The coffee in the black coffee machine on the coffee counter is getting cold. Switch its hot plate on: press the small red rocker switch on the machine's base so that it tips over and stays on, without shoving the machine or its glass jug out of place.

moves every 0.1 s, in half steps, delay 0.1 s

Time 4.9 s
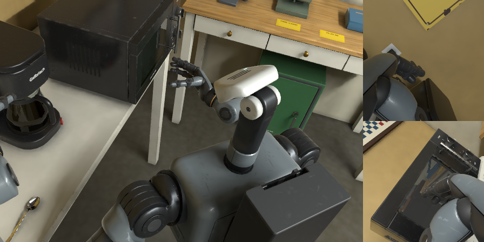C545 R514674477401490504504499600096t517487622i529606624m506607625r482607621e609745414 L414630384505500600600496495096t517513622i529394624m506393625r482393621e454715313

hold
Rt507504501i500503499m500501500
Rt537526501i501512494m500509498r500504499
Rt558556488i503527483m500525493r499513495
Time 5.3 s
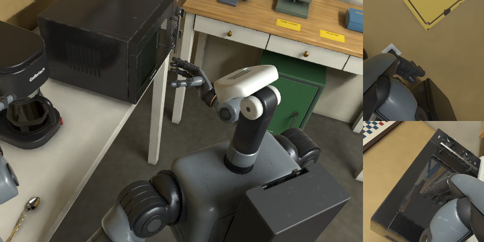C545 R514674477401490504504499600096t521490623i529608623m506608625r482607621e609745414 L414630384505500600600496495096t517513622i529394624m506393625r482393621e454715313

Rt551581468i504532476m500533487r497527485
Rt512588454i503524481m500530484r497530480
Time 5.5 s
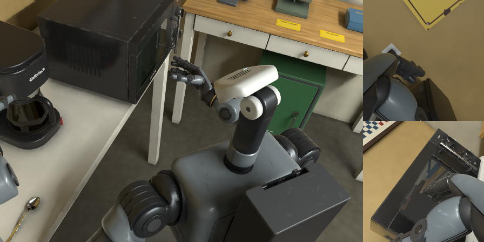C545 R514674477401490504504499600075t576537612i531628611m506631618r481621616e609745414 L414630384505500600600496495096t517513622i529394624m506393625r482393621e454715313

Rt483565462i501512489m500521484
Rt481532482i501505494m500509491
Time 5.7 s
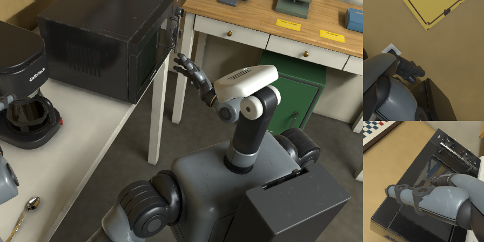C545 R514674477401490504504499600035t574591580i533638603m506647608r479639602e609745414 L414630384505500600600496495096t517513622i529394624m506393625r482393621e454715313

Rt488509496i500501499m500501498r500503497
Rt496492507i497478517m500473517r501491508
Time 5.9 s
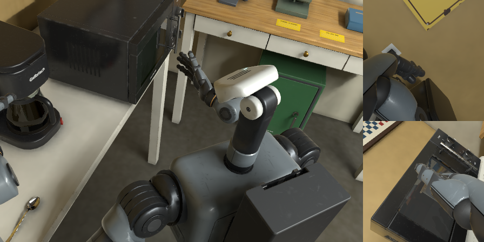C545 R514674477401490504504499600028t564599576i533638602m506650604r478641600e609745414 L414630384505500600600496495096t517513622i529394624m506393625r482393621e454715313

Rt491478513i494444526m500428517r505452521
Rt481465511i492421520m500403482r508411501
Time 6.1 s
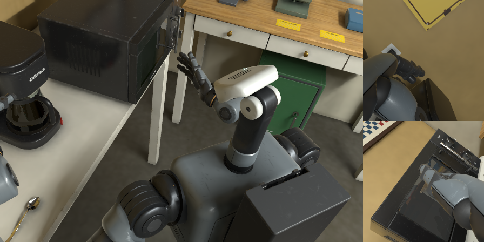C545 R514674477401490504504499600018t561596580i531627612m506634616r479636605e609745414 L414630384505500600600496495096t517513622i529394624m506393625r482393621e454715313

Rt469457501i493433505m500425455r507414462
Rt470464494i496461496m500467456r504449448
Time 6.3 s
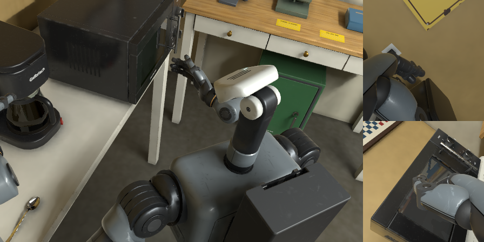C545 R514674477401490504504499600000t544567588i525563628m506550596r486554603e609745414 L414630384505500600600496495096t517513622i529394624m506393625r482393621e454715313

Rt482480494i499483496
Rt491491495i500498499m500499494
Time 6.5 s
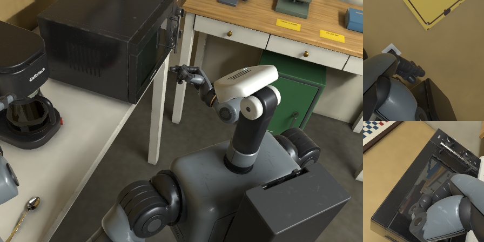C545 R514674477401490504504499600000t533549586i524550624m506545578r487541574e609745414 L414630384505500600600496495096t517513622i529394624m506393625r482393621e454715313

Rt497499497i500497499r500500496
R490504496504498496500t499499499
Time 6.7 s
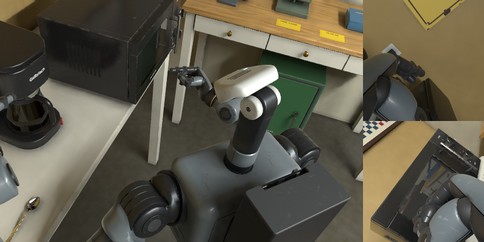C545 R514674477401490504504499600000t526544583i524550625m506544576r487540568e609745414 L414630384505500600600496495096t517513622i529394624m506393625r482393621e454715313

R474510490511494488500t499500498i500499500
R455518484519488479500
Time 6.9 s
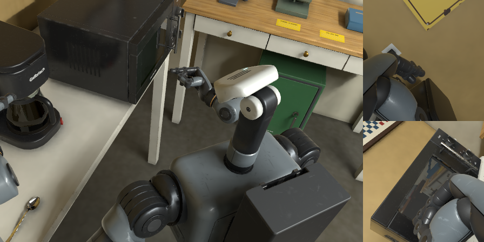C545 R511675476400494502502495600000t526543583i524548624m506544575r487540567e610745416 L414630384505500600600496495096t517513622i529394624m506393625r482393621e454715313

R439524478525486472500t499501498i500499500
R426530471529484467500
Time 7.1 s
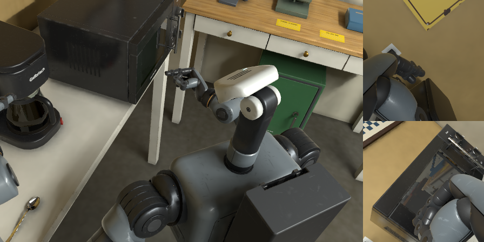C545 R506678474400502498498489599000t525543582i524548624m506544575r487540567e611743423 L414630384505500600600496495096t517513622i529394624m506393625r482393621e454715313

R419534467535482464500t499501499e490476574
R418536466538480464500t499501499e481472577
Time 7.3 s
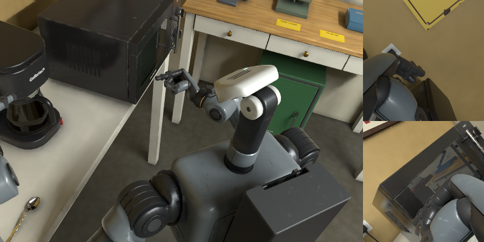C545 R496683469402518492487475596000t525543581i523547624m506544575r487540567e610741431 L414630384505500600600496495096t517513622i529394624m506393625r482393621e454715313

R415538466539480463500e473466581
R413540468541480464500e465462581
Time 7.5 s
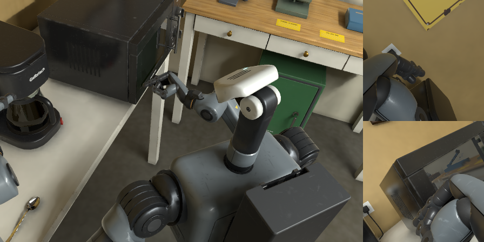C545 R489686466405529489479466592000t524543581i523547624m506544575r487540567e607737439 L414630384505500600600496495096t517513622i529394624m506393625r482393621e454715313

R411540471541480467500e454456577
R408542476541480467500e447452574
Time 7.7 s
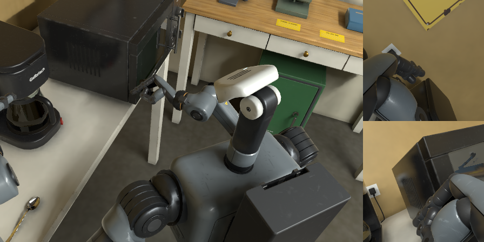C545 R479691463411543488467456584000t524543581i523547624m506544575r487540567e602733447 L414630384505500600600496495096t517513622i529394624m506393625r482393621e454715313

R406540482542480468500e438446568
R402542489544480469500e431442562
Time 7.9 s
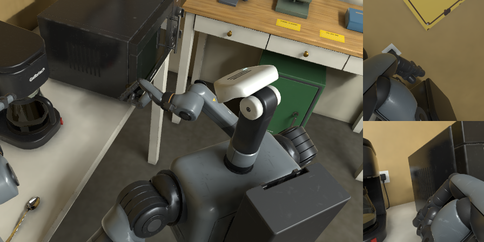C545 R470696460417555489456448573000t524543581i523547624m506544575r487540567e596727455 L414630384505500600600496495096t517513622i529394624m506393625r482393621e454715313

R401544494544480472500e425438553
R406540496541482475500e427440542
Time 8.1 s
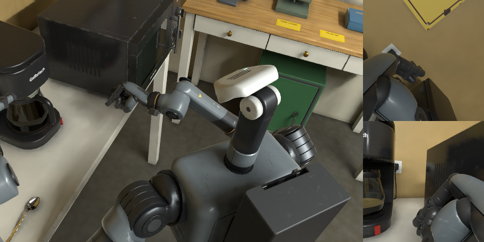C545 R456703459427568495442442557000t524543581i523547624m506544575r487540567e588721461 L414630384505500600600496495096t517513622i529394624m506393625r482393621e454715313

R415536499539484478500e431442529
R432528498532486483500e440452519
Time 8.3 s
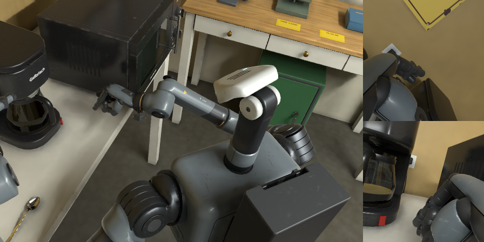C545 R449706460431573500436440547000t524543581i523547624m506544575r487540567e580714464 L414630384505500600600496495096t517513622i529394624m506393625r482393621e454715313

R450520498525490487500
R469512499515494492500
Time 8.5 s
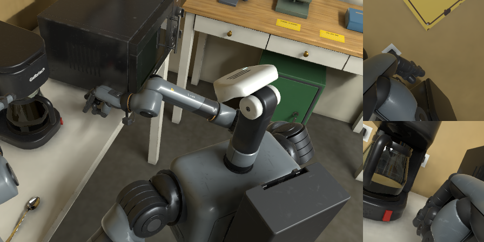C545 R442710460437577506429439536000t524543581i523547624m506544575r487540567e575710465 L414630384505500600600496495096t517513622i529394624m506393625r482393621e453715313

R487504499
hold
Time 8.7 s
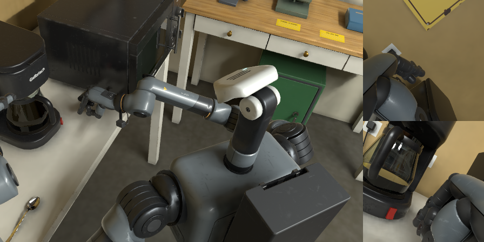C545 R440711460438578508428439533000t524543581i523547624m506544575r487540567e573709466 L414630384505500600600496495096t517513622i529394624m506393625r482393621e453715313

hold
R499500499
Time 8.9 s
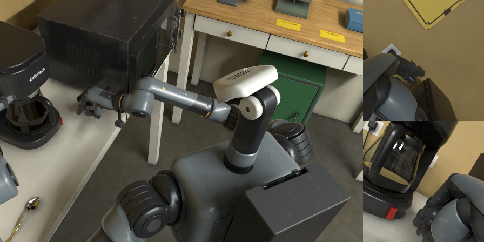C545 R440711460438578508428439533000t524543581i523547624m506544575r487540567e573709466 L414630384505500600600496495096t517513622i529394624m506393625r482393621e453715313

R491512492
R482524487
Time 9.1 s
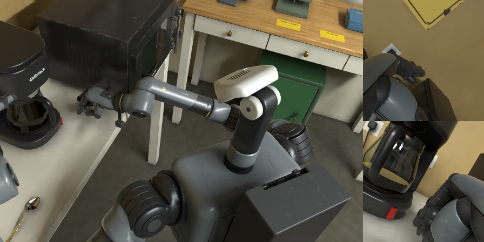C545 R440711460438578508428439533000t524543581i523547624m506544575r487540567e573709465 L414630384505500600600496495096t517513622i529394624m506393625r482393621e453715313

R475530486
R471526485
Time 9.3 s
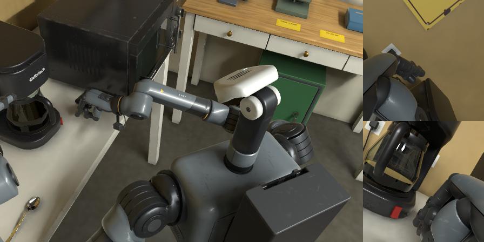C545 R437714458438578507428439533000t524543581i523547624m506544575r487540567e571710464 L414630384505500600600496495096t517513622i529394624m506393625r482393621e453715313

R468520485
R471514487e474494490
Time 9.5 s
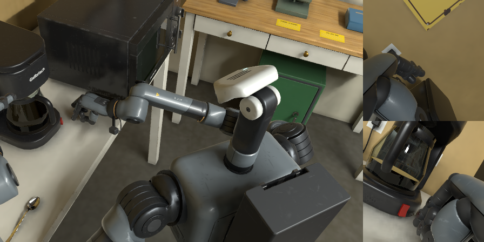C545 R433717456438578507428439533000t524543581i523547624m506544575r487540567e568711462 L414630384505500600600496495096t517513622i529394624m506393625r482393621e453715313

R478508491e480486498
R484502497e486484504
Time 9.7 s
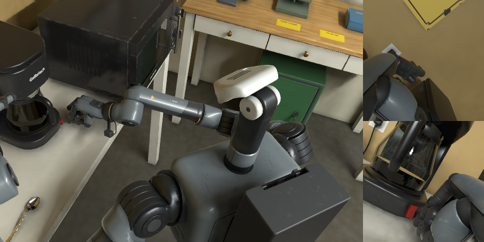C545 R431718455438578507428439533000t524543581i523547624m506544575r487540567e565709462 L414630384505500600600496495096t517513622i529394624m506393625r482393621e454715313

R489500498e489490501
R491498498e490494499
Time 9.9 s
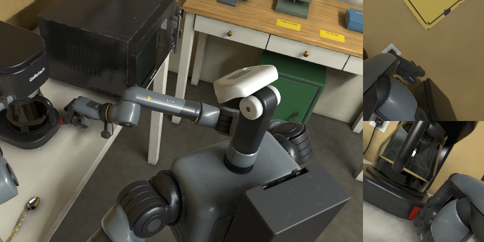C545 R429718455438578508428439533000t524543581i523546624m506544575r487540567e564708462 L414630384505500600600496495096t517513622i529394624m506393625r482393621e454715313

hold
Ri500501500
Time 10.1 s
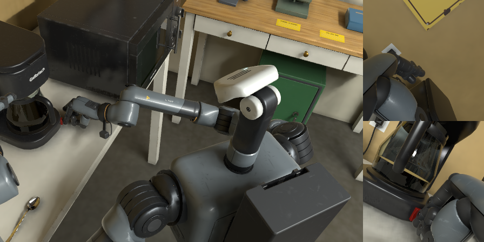C545 R429718454438578508428439533000t524543581i523546623m506544575r487540567e564708462 L414630384505500600600496495096t517513622i529394624m506393625r482393621e453715313

R499500499
Ri500502501
hold
R511498502i500503501
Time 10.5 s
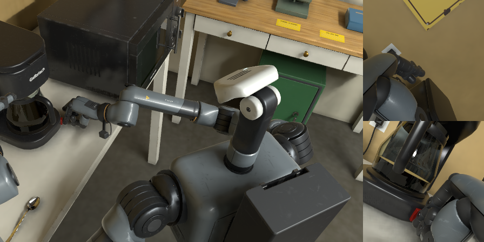C545 R429718454438578507428439533000t524543581i523546623m506544575r487540567e564708462 L414630384505500600600496495096t517513622i529394624m506393625r482393621e453715313

R527494506
R545482513497502500500i500501500
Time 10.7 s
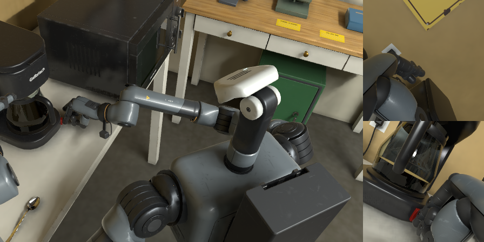C545 R431718455438578507428439533000t524543581i524548624m506544575r487540567e566708463 L413630384505500600600496495096t517513622i529394624m506393625r482393621e453715313

R556468518494502503500i500499500
R563454522489504506500i500499500
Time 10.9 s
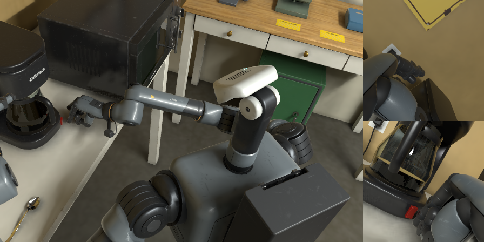C545 R437714457437577507429439535000t524543581i523547624m506544575r487540567e571708465 L414630384505500600600496495096t517513622i529394624m506393625r482393621e453715313

R566450522483506509500
R560460514481508509500e552520502
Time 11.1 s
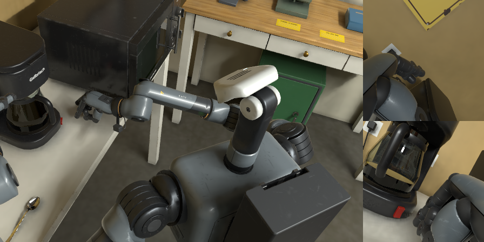C545 R442710458435576504431439539000t524544581i524547624m506544575r487540567e578709467 L414630384506500600600496494096t517513622i529394624m506393625r482393621e453715313

R547474505481508509500e541528491
R533484500485506508500
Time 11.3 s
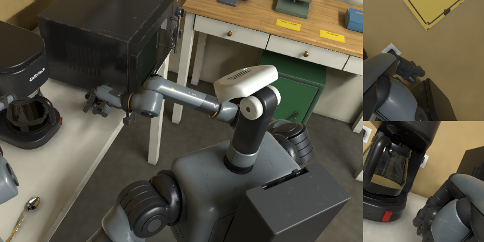C545 R448706460432574501435439545000t524544581i523547624m506544575r487540567e583712466 L414630384506500600600496494096t517513622i529394624m506393625r482393621e454715313

R521492498489504506500
R510498498
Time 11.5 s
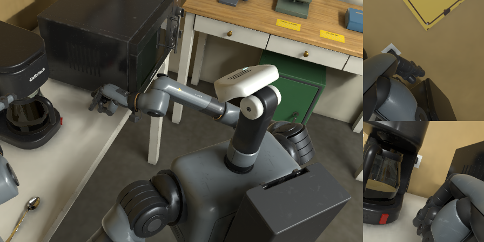C545 R451705459430572499437440550000t524544581i523547624m506544575r487540567e585714466 L414630384506500600600496495096t517513622i529394624m506393625r482393621e454715313

R503500500499502501500
hold
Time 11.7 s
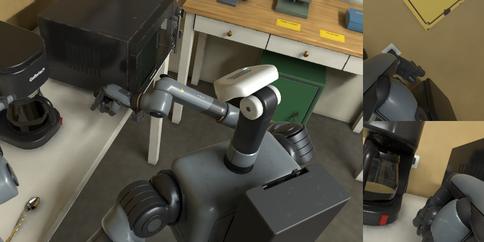C545 R452705459429571498438440551000t524544581i523547624m506544575r487540567e585714465 L414630384505500600600496495096t517513622i529394624m506393625r482393621e454715313

hold
hold
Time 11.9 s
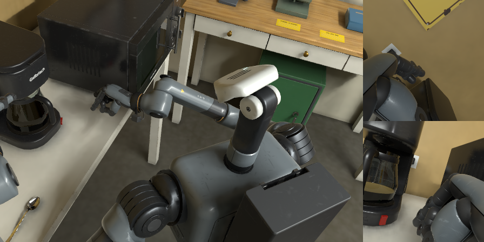C545 R452705459429571498439440551000t524544581i523547624m506544575r487540567e585715465 L414630384505500600600496495096t517513622i529394624m506393625r482393621e454715313

hold
hold
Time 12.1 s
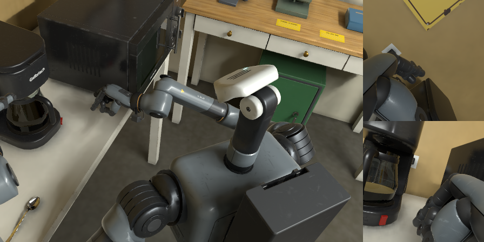C545 R452705459429571498439440551000t524544581i523547624m506544575r487540567e585714465 L414630384505500600600496495096t517513622i529394624m506393625r482393621e454715313

hold
hold
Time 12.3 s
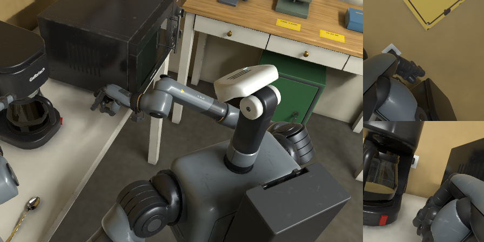C545 R452705459429571498439440551000t524544581i523547624m506544575r487540567e585714465 L414630384505500600600496495096t517513622i529394624m506393625r482393621e454715313

hold
hold
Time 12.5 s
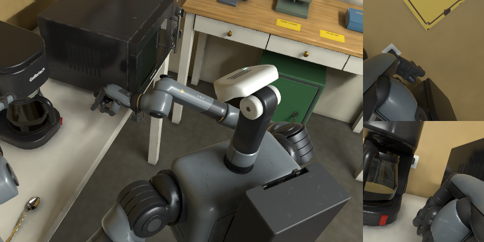C545 R452705459429571498439440551000t524544581i523547624m506544575r487540567e585714465 L414630384505500600600496495096t517513622i529394624m506393625r482393621e454715313

done
